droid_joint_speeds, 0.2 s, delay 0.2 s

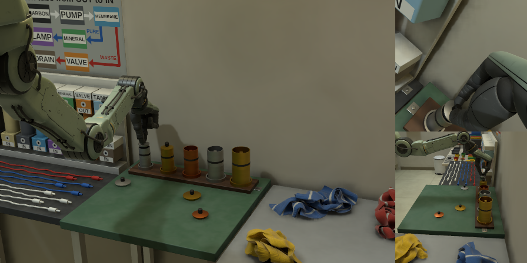R joints -22 40 65 1 -66 -2, 774 314 128, 3 2 -100, 91 41 4, 1, tips 20 40 148, 22 67 151, 8 54 76, -13 52 68. Torso joints 672. Base. Camera -595 -1107 895, 71 61 -36, 64 -77 -4

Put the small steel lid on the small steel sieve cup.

[0.00, 0.00, -0.06, 0.00, 0.06, 0.00, 1.00, 0.000, 0.000, 0.000, 0.000, 0.000, 0.000, 0.000, 0.000, 0.000, 0.000, 0.000, 0.000, 0.000, 0.000, 0.000, 0.00]
